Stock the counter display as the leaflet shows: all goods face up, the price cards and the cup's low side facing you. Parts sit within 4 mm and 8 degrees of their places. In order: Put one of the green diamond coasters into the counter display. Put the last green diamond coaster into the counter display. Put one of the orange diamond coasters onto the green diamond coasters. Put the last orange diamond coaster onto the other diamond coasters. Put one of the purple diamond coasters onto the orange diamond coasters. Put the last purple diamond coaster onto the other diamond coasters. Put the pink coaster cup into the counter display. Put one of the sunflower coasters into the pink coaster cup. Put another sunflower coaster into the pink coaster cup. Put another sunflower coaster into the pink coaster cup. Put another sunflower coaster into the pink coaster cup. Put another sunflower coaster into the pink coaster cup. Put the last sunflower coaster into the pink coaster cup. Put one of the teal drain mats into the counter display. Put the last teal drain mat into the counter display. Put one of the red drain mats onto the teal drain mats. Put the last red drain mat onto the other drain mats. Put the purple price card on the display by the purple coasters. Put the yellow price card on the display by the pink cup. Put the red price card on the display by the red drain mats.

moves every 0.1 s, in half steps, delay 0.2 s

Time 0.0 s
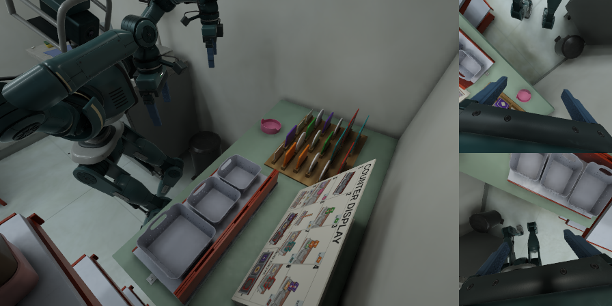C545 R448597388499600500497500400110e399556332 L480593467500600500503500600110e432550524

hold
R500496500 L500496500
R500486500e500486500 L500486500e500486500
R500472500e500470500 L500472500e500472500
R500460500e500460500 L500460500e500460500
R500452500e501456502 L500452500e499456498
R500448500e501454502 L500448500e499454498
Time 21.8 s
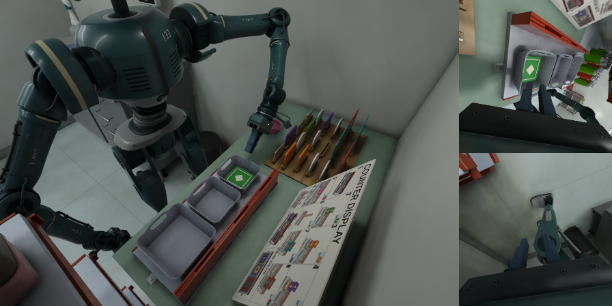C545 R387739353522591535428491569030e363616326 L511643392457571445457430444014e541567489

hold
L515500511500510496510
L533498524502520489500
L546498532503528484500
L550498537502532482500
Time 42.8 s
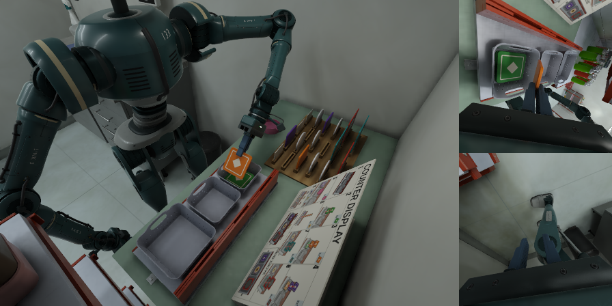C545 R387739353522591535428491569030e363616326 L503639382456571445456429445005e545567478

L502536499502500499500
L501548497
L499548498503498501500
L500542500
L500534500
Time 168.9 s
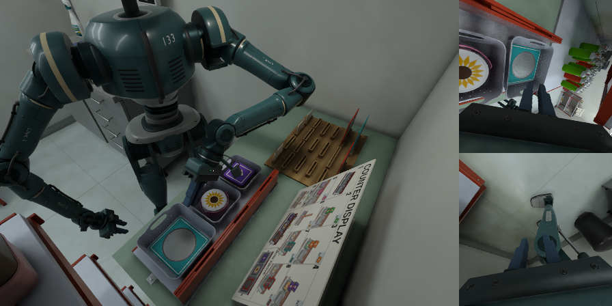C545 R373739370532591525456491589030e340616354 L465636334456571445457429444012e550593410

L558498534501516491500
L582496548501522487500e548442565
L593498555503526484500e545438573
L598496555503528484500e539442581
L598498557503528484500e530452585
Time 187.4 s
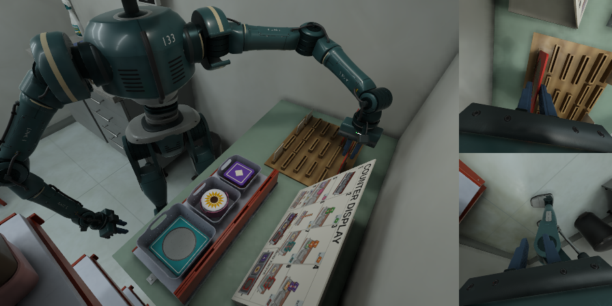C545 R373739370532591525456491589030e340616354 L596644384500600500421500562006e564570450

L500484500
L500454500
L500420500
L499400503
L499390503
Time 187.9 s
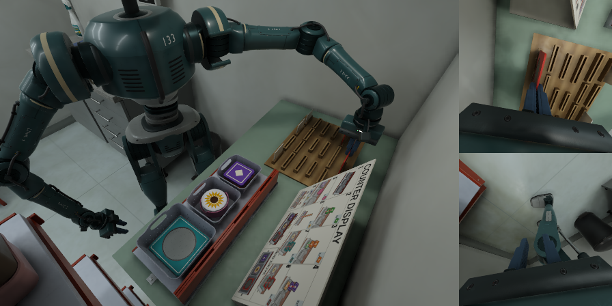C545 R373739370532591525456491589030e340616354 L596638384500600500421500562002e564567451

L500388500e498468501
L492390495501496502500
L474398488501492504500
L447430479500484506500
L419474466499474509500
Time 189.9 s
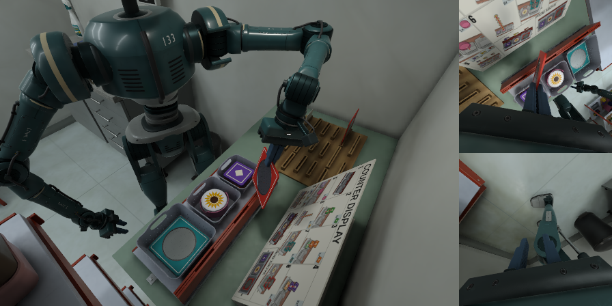C545 R373739370532591525456491589030e340616354 L516619351471594482407468484002e563564429

L400524454493468522500
L400524454491468522500
L399522453489468523500
L401522454489468523500e473528444
L403522453491468522500e464534439
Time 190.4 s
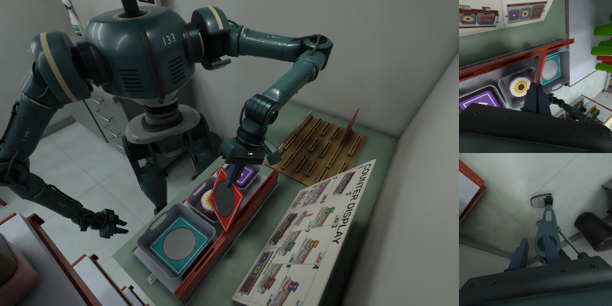C545 R373739370532591525456491589030e340616354 L489626339461586467423450461002e558571414

L406522454491470522500e462544444
L408522454491470522500e454556445
L421518461492474518500e453556454
L439514469492478514500e460550468
L464508479495486508500
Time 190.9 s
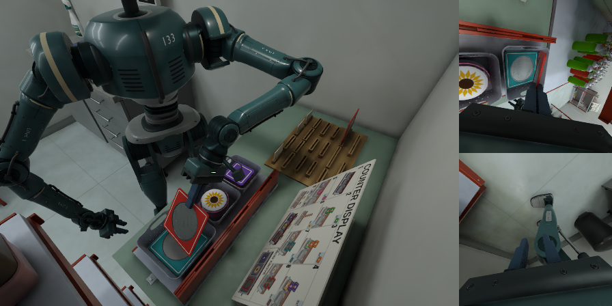C545 R373739370532591525456491589030e340616354 L463631327456574450448433447002e547583399

L486504490
hold
hold
hold
hold
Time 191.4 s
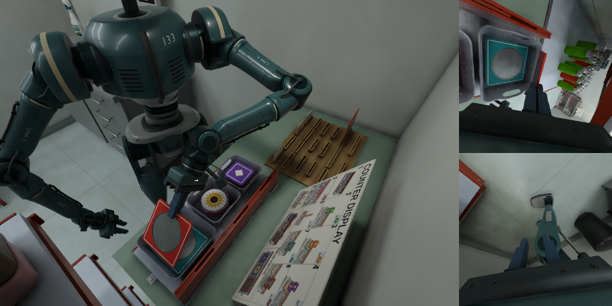C545 R373739370532591525456491589030e340616354 L457633324456571445456429445002e543587397

hold
L502500499
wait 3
L501518502
L503538501
L503550501501498502500
L503550501
L503544501e495518504
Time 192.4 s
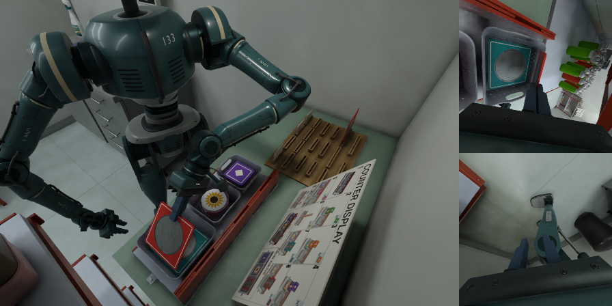C545 R373739370532591525456491589030e340616354 L457639324456571444456429444002e543591398

L503534501e496510501
L502518499e496506500
Le498504501
L500502500502500499500
hold
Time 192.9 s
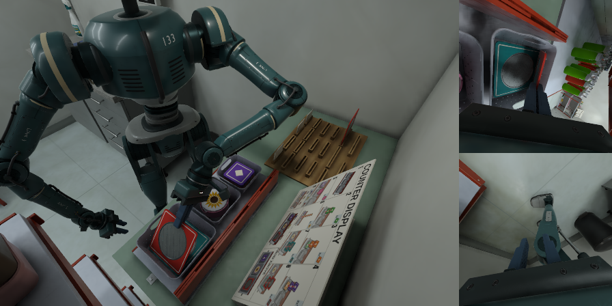C545 R373739370532591525456491589030e340616354 L457646324456570444457429444002e542595399

hold
L500502500500500500510
hold
hold
hold
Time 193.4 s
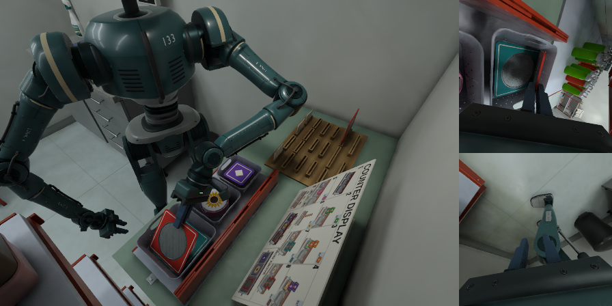C545 R373739370532591525456491589030e340616354 L457647324456570444457429444012e542595399

L501500504
L513510517
L524522529
L529528538
L529522538
L521482528e524482523
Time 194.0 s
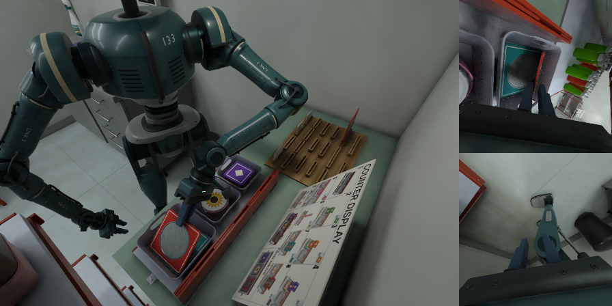C545 R373739370532591525456491589030e340616354 L461650328456571444457429444012e545597405

L513436517e524458508
L509412512e522448500
L508416510e520452501
L507448506
L503482501
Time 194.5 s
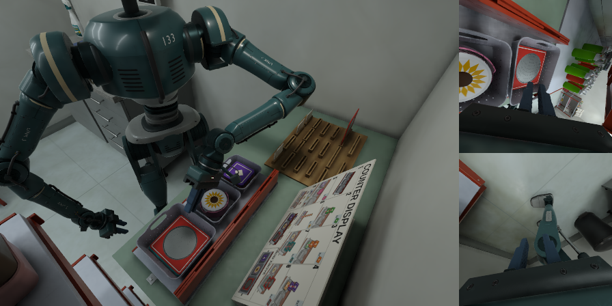C545 R373739370532591525456491589030e340616354 L465638334456571444457429444012e551588409

hold
hold
hold
hold
L489518487507500495500
L479536474514500491500
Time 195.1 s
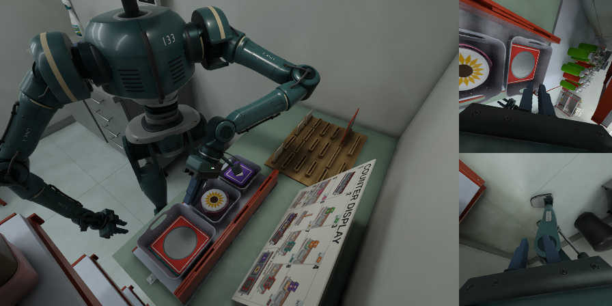C545 R373739370532591525456491589030e340616354 L466634335456571445457429444012e552587409

L471552462520500484500
L466560455523500481500e436500420
L463564452523502481500e424498417
L463566452523502483500
L468566461520500486500
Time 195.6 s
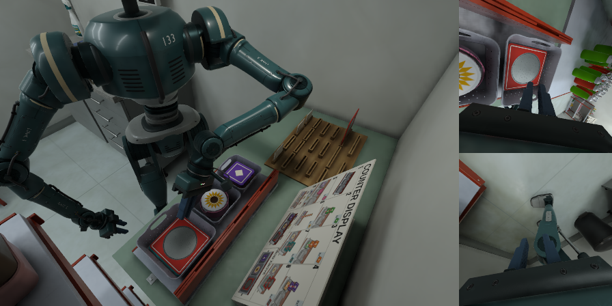C545 R373739370532591525456491589030e340616354 L459646326465583456449444434012e538587391

L476562471517500487500
L487554483
L495540493503500497500
L500526500
L500514500
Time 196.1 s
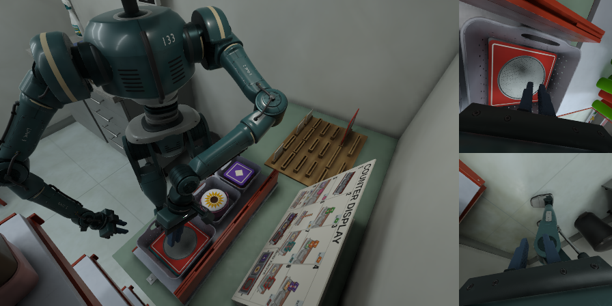C545 R373739370532591525456491589030e340616354 L453662318474591469443460428012e523592382

L499506498
hold
L497504497
hold
L497496497
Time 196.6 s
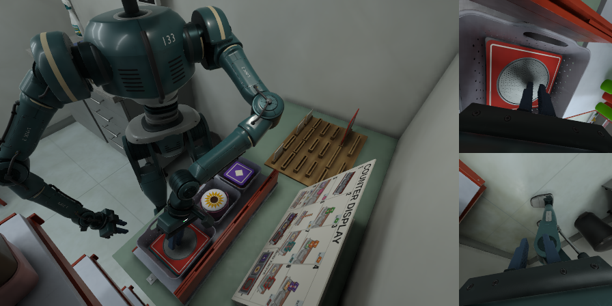C545 R373739370532591525456491589030e340616354 L452664318474592469443460428011e522593382

L498482501
L505446507
L511418513e532454501
L508438510e523462500
L501476504
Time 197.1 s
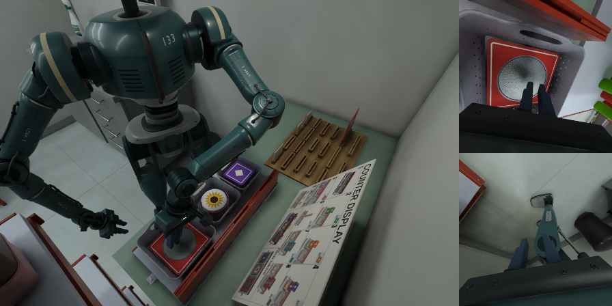C545 R373739370532591525456491589030e340616354 L453656318474592469443460428012e526588382

hold
hold
L526496518499506498512
L555494539500514496500
L578490554500520494500
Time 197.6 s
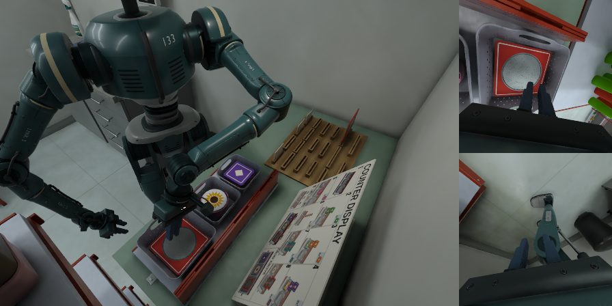C545 R373739370532591525456491589030e340616354 L453651320474592469443460428012e529586383

L587490561502524493500
L593488565502526493500e575472568
L593488565502526493500e570468572
L593490565502524493500e563470577
L593490565502524493500
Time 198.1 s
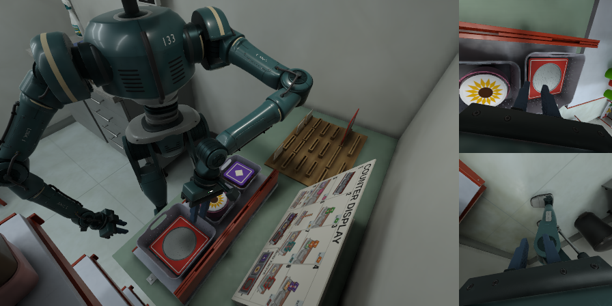C545 R373739370532591525456491589030e340616354 L475648335474593474428464441024e548579399

L593488565502526493500
L593490565503526490500
L593490565503526490500
L591488566502526493500
L593488565502524493500e521478590
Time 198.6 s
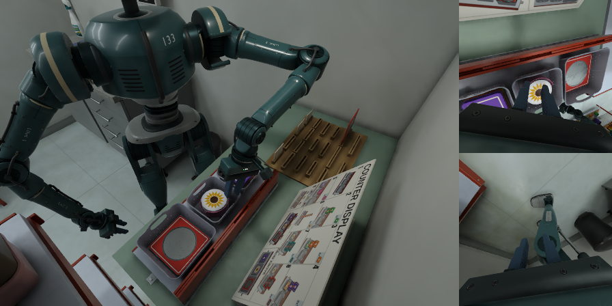C545 R373739370532591525456491589030e340616354 L500645352476595481414470459024e560573422

L593488565502524493500e515474586
L595490565502526493500
L593490565502526493500
L592486564501524491500
L593488565503524490500
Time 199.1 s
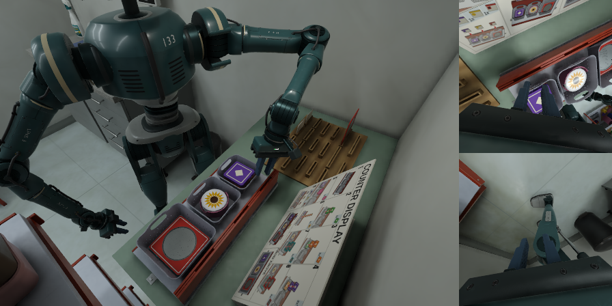C545 R373740371532591525456491589030e340616353 L525642369478597487405475480024e564568447

L594488563504526492500
L595488565502526493500
L595490565501526491500
L593490565501526491500
L594488563502524493500
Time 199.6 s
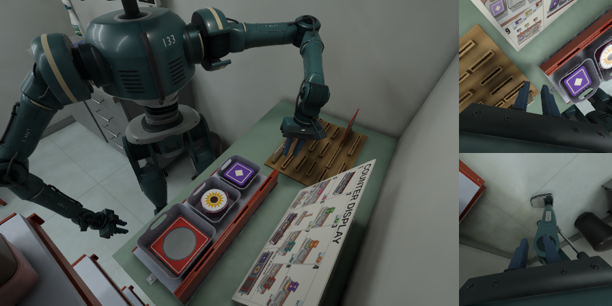C545 R373739370532591525456491589030e340616353 L550639386482598492402482502024e561567466

L595488565502524493500
L593490565502526493500
L595488565501526491500
L594488563501526491500
L592488564501524491500
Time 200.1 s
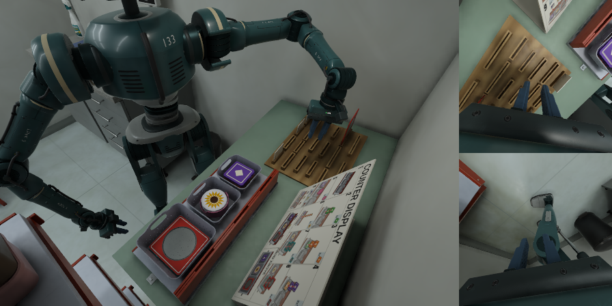C545 R373739370532591525456491589030e340616353 L575636403487599496404489524024e557566477

L592490564504524492500
L595488565504526492500
L594488563501526491500
L592488564501524491500
L592490562501524491500
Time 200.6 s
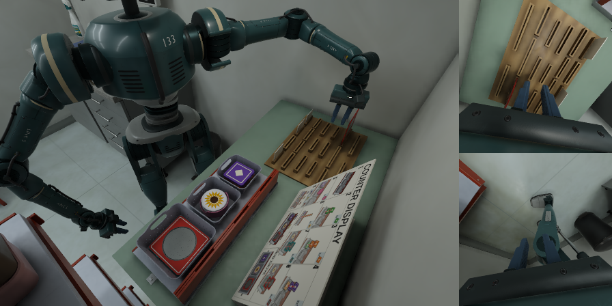C545 R373739370532591525456491589030e340616353 L600632420494600499411495546024e556566479

L585496556502524493500
L559512538500516496500
L533528520500508496500
L513524506501504497500
hold
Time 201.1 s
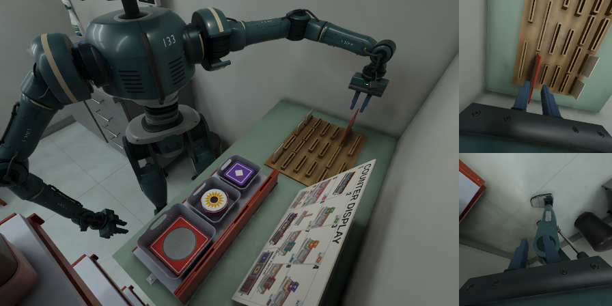C545 R373739370532591525456491589030e340616353 L620633434499600500421499561024e558567475

hold
hold
L500500500
hold
hold
L500498500
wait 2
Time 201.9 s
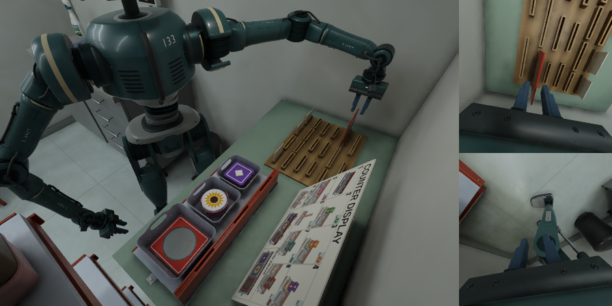C545 R373739370532591525456491589030e340616353 L621635434500600500421500562024e558567474

hold
L500522500
L501542502
L501548502
L501538502497500499500
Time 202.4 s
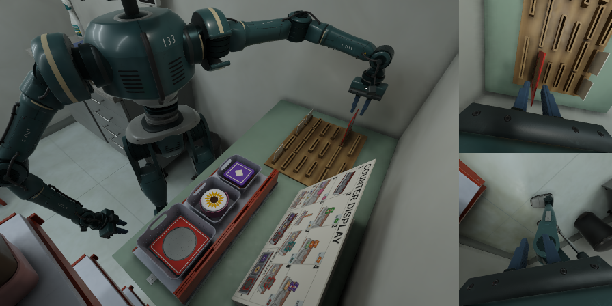C545 R373739370532591525456491589030e340616353 L621639434499600500421499562024e559567473

L498522501
hold
L500500500
hold
L502500499500500500476
hold
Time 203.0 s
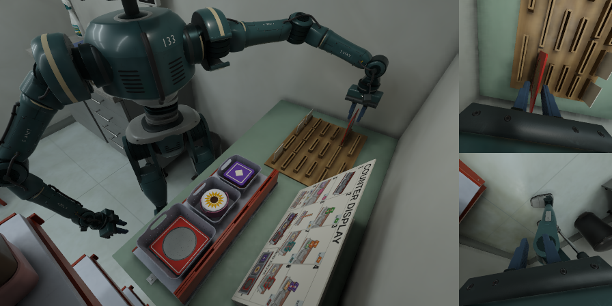C545 R373739370532591525456491589030e340616353 L621644435500600499421500562024e559568473

L500500500
hold
hold
hold
L500494500
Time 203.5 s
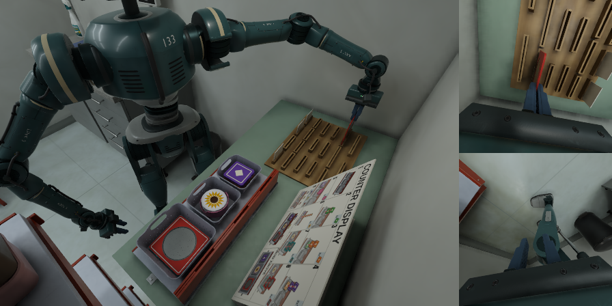C545 R373739370532591525456491589030e340616353 L621644434500600499421500562002e559568473

L497468499
L492442495
L470430482501492502500
L444434464500484506500
L423456448499480509500
L412480441499478509500
